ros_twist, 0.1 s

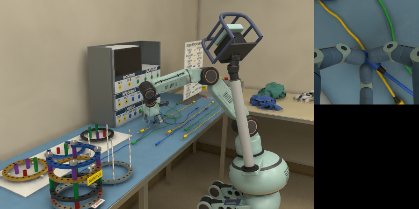R 439 256 35, 10 -49 -86, -19 84 -50, 9, tips 0 -11 132, 12 5 133, -13 7 133. Base. Camera -363 1648 606, 47 -84 -28, -87 -49 0

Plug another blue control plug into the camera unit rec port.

twist: {linear: {x: 0.103, y: -0.032, z: 0.057}, angular: {x: 0.00, y: 0.00, z: 0.09}}
gripper: {position: 0.007}
thumb: {thumb_x: 0.000, thumb_y: 0.000, thumb_z: 0.000}
index: {index_x: 0.010, index_y: 0.008, index_z: 0.015}
middle: {middle_x: 0.000, middle_y: 0.000, middle_z: 0.000}
cmd_vel: {linear: {x: 0.000, y: 0.000}, angular: {z: 0.00}}
